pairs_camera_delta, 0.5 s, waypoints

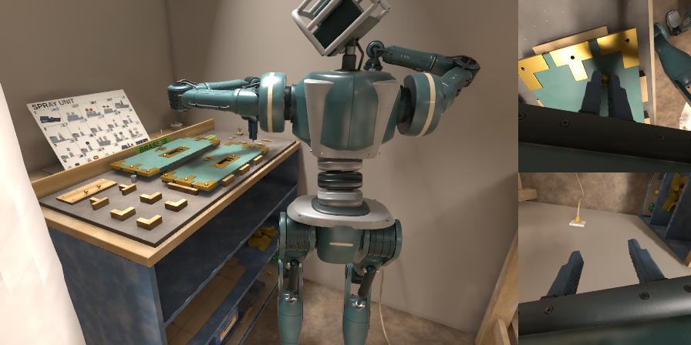R 430 -262 1215, 1 92 39, -99 -4 12, 60. L -25 -151 1285, 0 93 38, 57 31 -76, 11. Base. Camera 461, -1 -92 -39

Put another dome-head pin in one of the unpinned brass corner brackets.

R: position x=+0 y=+1 z=+0 rotation rx=+0.0 ry=+0.0 rz=+0.1 | L: position x=+52 y=+13 z=+16 rotation rx=+0.5 ry=+1.9 rz=+0.6 grip=-11 | base forward=+0 left=+0 turn_left=+0.0
